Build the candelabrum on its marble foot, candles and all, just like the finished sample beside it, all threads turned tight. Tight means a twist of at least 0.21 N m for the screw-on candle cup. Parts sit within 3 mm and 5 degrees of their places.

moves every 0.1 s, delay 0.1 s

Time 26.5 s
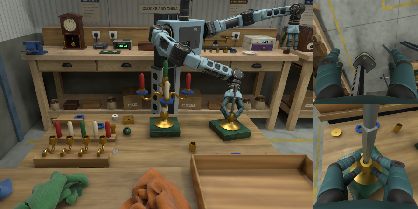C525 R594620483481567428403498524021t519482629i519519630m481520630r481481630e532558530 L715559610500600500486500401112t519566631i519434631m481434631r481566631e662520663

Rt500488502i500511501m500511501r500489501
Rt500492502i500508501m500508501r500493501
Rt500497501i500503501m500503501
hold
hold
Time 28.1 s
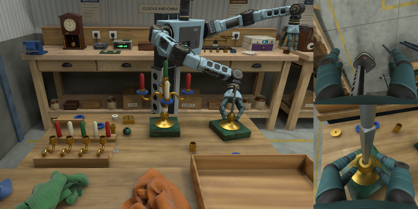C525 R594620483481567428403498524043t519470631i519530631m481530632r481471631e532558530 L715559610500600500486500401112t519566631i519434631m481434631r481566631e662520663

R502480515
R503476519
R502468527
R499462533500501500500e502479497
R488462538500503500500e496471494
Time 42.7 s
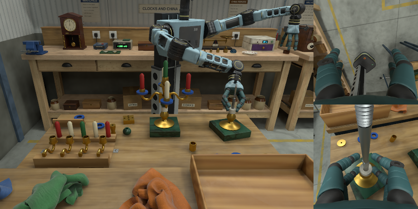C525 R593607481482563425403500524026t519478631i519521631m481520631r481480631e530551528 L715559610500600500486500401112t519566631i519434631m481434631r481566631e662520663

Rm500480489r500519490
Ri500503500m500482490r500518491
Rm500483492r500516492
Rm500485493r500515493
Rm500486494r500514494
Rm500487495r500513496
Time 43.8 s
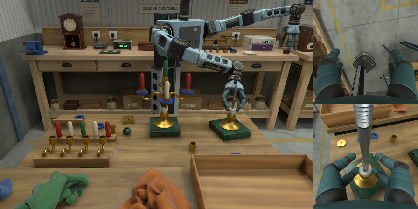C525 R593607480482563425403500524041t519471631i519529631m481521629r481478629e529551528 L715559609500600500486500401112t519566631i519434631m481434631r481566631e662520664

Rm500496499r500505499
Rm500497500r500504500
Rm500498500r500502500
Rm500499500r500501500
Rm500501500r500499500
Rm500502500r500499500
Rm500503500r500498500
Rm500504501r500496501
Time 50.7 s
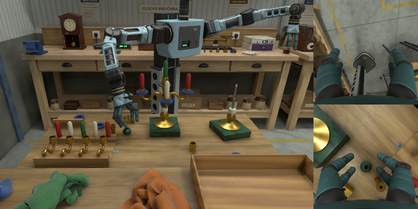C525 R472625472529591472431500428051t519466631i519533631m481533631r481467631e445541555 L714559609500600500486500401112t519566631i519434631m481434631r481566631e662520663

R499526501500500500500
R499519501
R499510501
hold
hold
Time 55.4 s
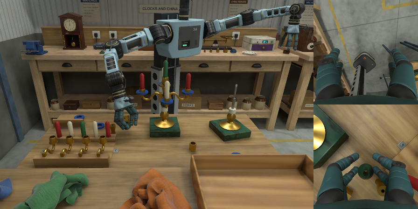C525 R472627472529591472431500428028t519478631i519522631m481524631r481475632e444558561 L714559609500600500486500401112t519566631i519434631m481434631r481566631e662520663

R499495498500501500500m500482495
R496482487500505500500r500518495
R494462470499511499500r500518494
R498437452499518498500m500482494r500519494
R508413439498523495500m500481494
R527394433497526490500
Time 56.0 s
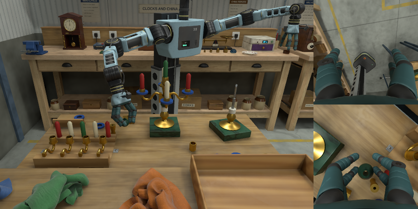C525 R471616463527591468423501436028t519478631i519522631m481524631r481475631e446553556 L714559609500600500486500401112t519566631i519434631m481434631r481566631e662520663

R549383435497527485500r500520494
R571382445499525480500m500480494e547451453
R587390459501521477500r500520493e553458458
R593407475504516476500m500480493r500521493
R586427488505511479500
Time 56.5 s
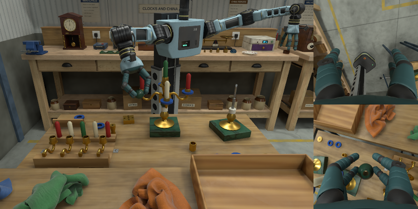C525 R497564435535583456407524471028t519478631i519522631m481524632r481476631e467530533 L714559609500600500486500401112t519566631i519434631m481434631r481566631e662520663

R567448497505507483500m500479493
R541469501503504489500r500522493
R518486502
Rm500478492r500522492
R500499501
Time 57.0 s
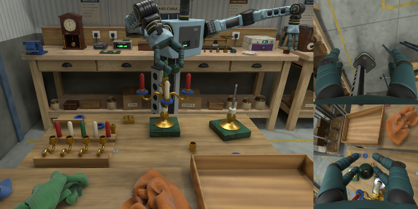C525 R520547434547578458412543481028t519478631i519522631m481524631r481476631e477525529 L714559609500600500486500401112t519566631i519434631m481434631r481566631e662520663

R500499501500500500500r500523492
Rm500477492
R500499502
R507499504501499500500
R534500514504496502500r500524491
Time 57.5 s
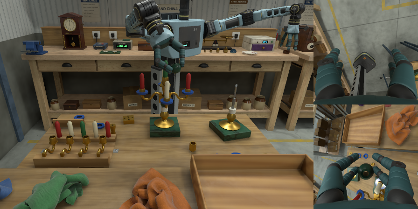C525 R520547433547578458412543481028t519478631i519522631m481524631r481476631e477524529 L714559609500600500486500401112t519566631i519434631m481434631r481566631e662520663

R580504535509490506500m500476491
R627513567515485511500
R656526604519481518500
R656540638521480525500m500475491r500525491
R631551659518481530500
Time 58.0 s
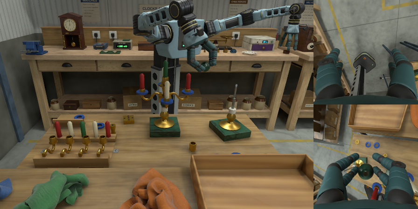C525 R557551453542588477411536474028t519478631i519522631m481524631r481476631e490521526 L714559609500600500486500401112t519566631i519434631m481434631r481566631e662520663

R593553659513484531500m500475490
R555547636507487528500r500525490
R526534597504491520500m500474490r500526490
R509519553502495511500
R501508521
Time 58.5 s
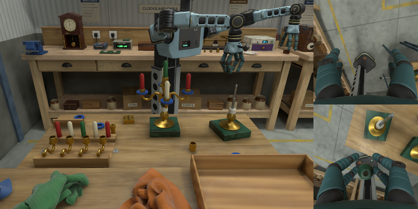C525 R597573517502600499410501457028t519478631i519522631m481524631r481476631e520518527 L715559610500600500486500401112t519566631i519434631m481434631r481566631e662520663

hold
Rm500474490r500527490
Rm500473489r500527489
hold
hold
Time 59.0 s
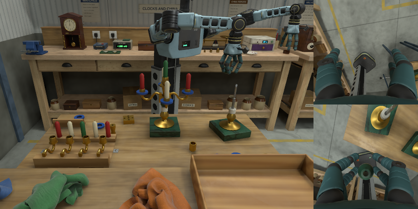C525 R597574520500600500410500456028t519478631i519522631m481524631r481476631e520518528 L715559609500600500486500401112t519566631i519434631m481434631r481566631e662520663

R497499500r500528489
Rm500472489
R497499500
hold
Rm500472488r500529488
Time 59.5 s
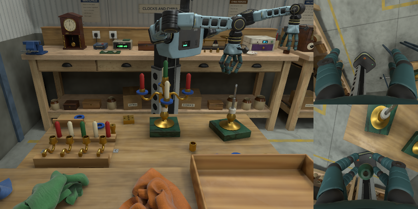C525 R597574520500600500410500456028t519478631i519522631m481524631r481476631e520518527 L715559609500600500486500401112t519566631i519434631m481434631r481566631e662520663

hold
Rm500471488
R497499498
R496498489498501499500r500530488
R494496477495502498500
R492493460488505494500r500530487
R490491447481508491500m500470487
R488489440476511490500
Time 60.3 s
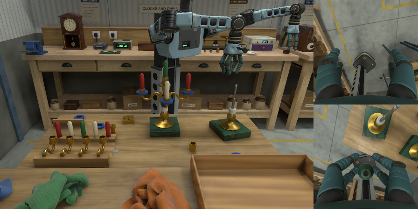C525 R595573510504600491409500459028t519478631i519522631m481524631r481476631e516517527 L715559610500600500486500401112t519566631i519434631m481434631r481566631e662520663

R489490443475511490500r500531487
R491492455479509493500
R494494469486506495500
R496496483492503497500m500469487
Rr500532486
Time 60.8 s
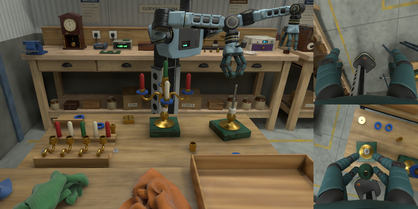C525 R592569489512592462404501472028t519478631i519522631m481524631r481476631e510516526 L715559609500600500486500401112t519566631i519434631m481434631r481566631e662520663

Rm500469486
hold
hold
R502501491501500501500m500468486
R505503481r500533485
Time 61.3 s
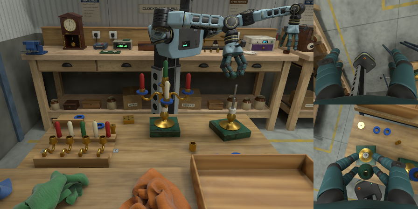C525 R592569487512591460404501472028t519478631i519522631m481524631r481476631e510516526 L715559610500600500486500401112t519566631i519434631m481434631r481566631e662520663

R507504473502500501500
R507505473502500501500
R504505481
R501505492m500467485
R499505499r500534485
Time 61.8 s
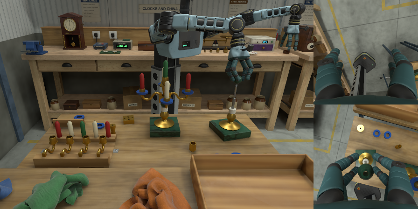C525 R595571478510592463404500472028t519478631i519522631m481524631r481476631e517519526 L715559609500600500486500401112t519566631i519434631m481434631r481566631e662520663

R498506501
R498513501r500534484
R499521500
R499533500m500466485
R499540500
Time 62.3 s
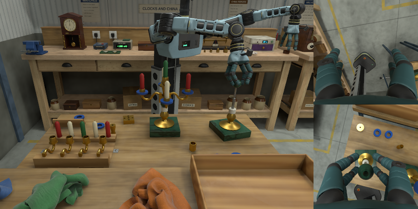C525 R595577477511592463404500472028t519478631i519522631m481524631r481476631e517521526 L715559609500600500486500401112t519566631i519434631m481434631r481566631e662520663

R498539501497500499500m500466484r500535484
R497533502494500498500
R497528504487500496500
R497526505482500495500m500465484r500535483
R497524505483500495500
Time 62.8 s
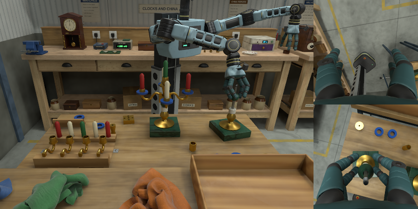C525 R595594478514586451404499472028t519478631i519522631m481524631r481476631e515527524 L715559610500600500486500401112t519566631i519434631m481434631r481566631e662520664

R498522503489500496500e502505499
R498519502495500498500r500536483
R498514501m500465483
R498508501
Rm500464483r500536482
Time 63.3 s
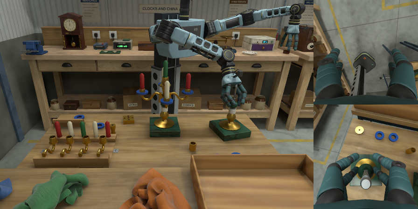C525 R595601478516580442404500473028t519478631i519522631m481524631r481476631e515528524 L715559609500600500486500401112t519566631i519434631m481434631r481566631e662520663

hold
hold
Rt500494500i500506500m500469485r500532485
Rt500489500i500511500m500474488r500526487
Rm500476488r500525488
Rm500477489r500523489
